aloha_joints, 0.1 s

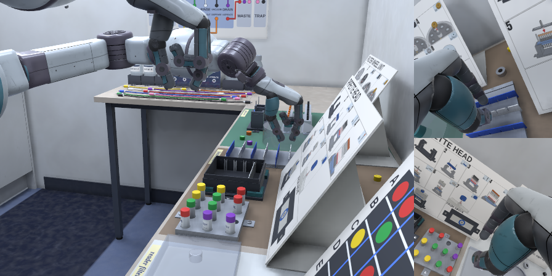R joints 148 21 -80 104 77 -98 82, 687 102 295, 0 0 -100, 100 0 0, 12, tips 22 35 153, 23 81 155, 8 54 93. L joints -36 110 73 94 67 -56 47, 851 521 84, 12 1 -99, -96 -24 -12, 1, tips 21 -43 153, 24 -74 155, 9 -54 92. Torso joints 281. Camera 906 -564 407, -24 92 -30, 97 25 0
[-0.624, 1.919, 1.274, 1.640, 1.162, -0.973, 0.817, 0.00, 0.021, -0.043, 0.153, 0.024, -0.074, 0.155, 0.009, -0.054, 0.092, 2.586, 0.362, -1.398, 1.820, 1.351, -1.705, 1.423, 0.10, 0.022, 0.035, 0.153, 0.023, 0.081, 0.155, 0.008, 0.054, 0.093, 0.281]

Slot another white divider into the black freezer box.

[-0.686, 1.926, 1.301, 1.604, 1.139, -0.932, 0.810, 0.00, 0.021, -0.043, 0.154, 0.024, -0.074, 0.155, 0.009, -0.054, 0.092, 2.584, 0.363, -1.398, 1.822, 1.351, -1.704, 1.424, 0.10, 0.022, 0.035, 0.153, 0.023, 0.081, 0.155, 0.008, 0.055, 0.093, 0.282]
